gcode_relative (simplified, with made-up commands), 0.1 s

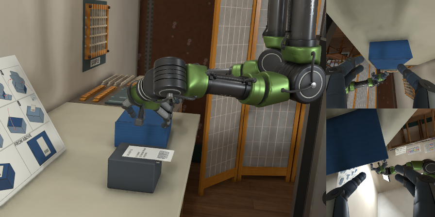R 408 -96 914, -9 98 -17, -98 -6 18, 63, tips 0 -41 145, 12 39 147, -12 40 146. L 419 183 920, 0 -74 -67, 99 -8 9, 75, tips 0 47 146, 12 -45 147, -12 -46 147. Base. Camera 248 1223 1209, 12 -96 -24, -99 -14 6

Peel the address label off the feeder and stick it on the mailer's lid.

T1 G91 G1 X0.0 Y-1.0 Z1.4 A0.0 B0.0 C0.0 S63.0
T2 G91 G1 X0.0 Y0.0 Z0.0 A0.0 B0.0 C0.0 S75.5
